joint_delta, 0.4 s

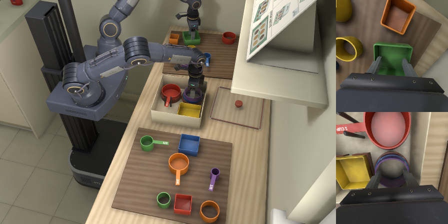R joints -17 61 12 69 -33 63 41, 551 16 54, 0 0 -100, -3 100 0, 63. L joints 24 34 -16 84 -10 50 -8, 446 492 46, 0 0 -100, -38 93 0, 59. Torso joints 533. Base. Camera 688 -1044 1143, -16 63 -76, 97 25 0

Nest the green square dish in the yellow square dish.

R504515494504496479502503 L500500500499500502499513 B500500500
